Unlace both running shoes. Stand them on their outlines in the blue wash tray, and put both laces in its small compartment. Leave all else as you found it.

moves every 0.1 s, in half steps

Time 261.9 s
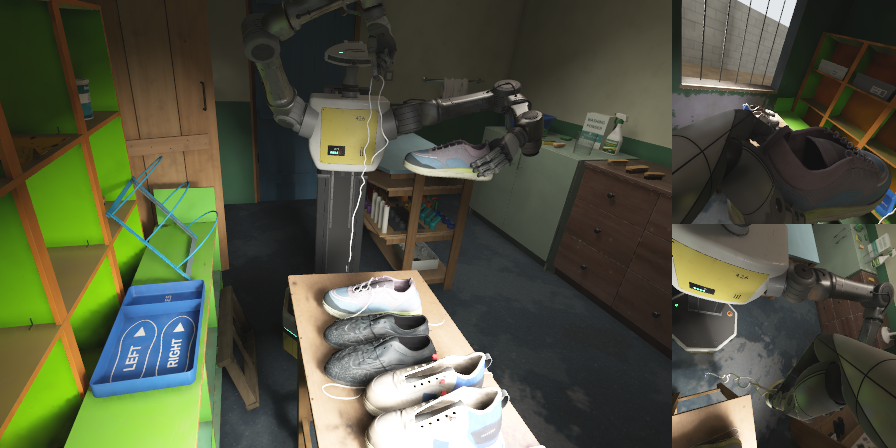C525 R532520552495587452560541568000t518547634i518557636m507549568r489547560e446500555 L610578533420559508511502599066t511495634i526413636m507412635r489409631e666539639

Rt505540476 Lt501448487
Rt505540476 Lt501448487
Rt505540476 Lt501448487
Rt505540476 Lt501448487
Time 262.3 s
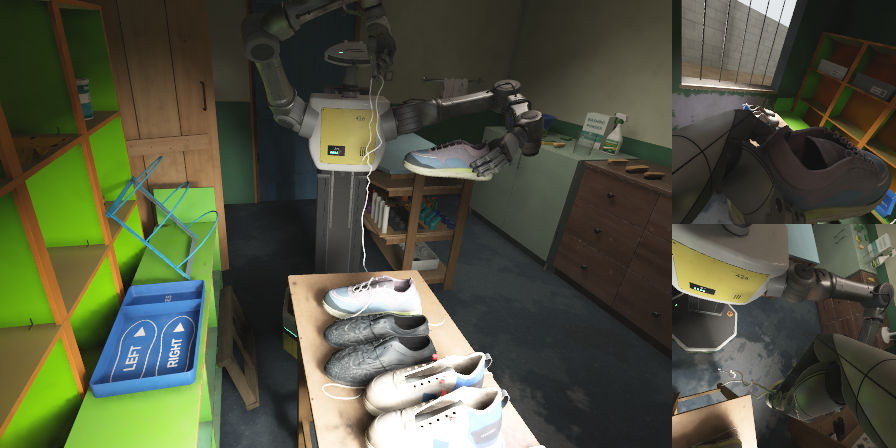C525 R532520552495587452560541568000t518547634i518557636m507549568r489547560e446500555 L609578533420559508511502599066t511495634i526413636m507412635r489409631e666539639

Rt505540476 Lt501448487
Rt505540476 Lt500448487
Rt505540476 Lt500448487
Rt505540476 Lt500448487
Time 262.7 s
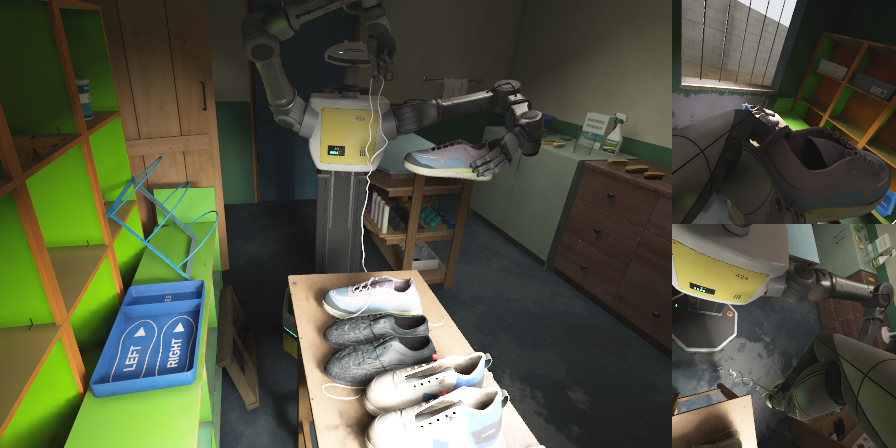C525 R532520552495587452560541568000t518547634i518557636m507549568r489547560e446500555 L609578533420559508511502599066t511495634i526413636m507412635r489409631e666539639

Rt505540476 Lt500448487
Rt505540476 Lt500448487
Rt505540476 Lt500448487
Rt505540476 Lt500448487
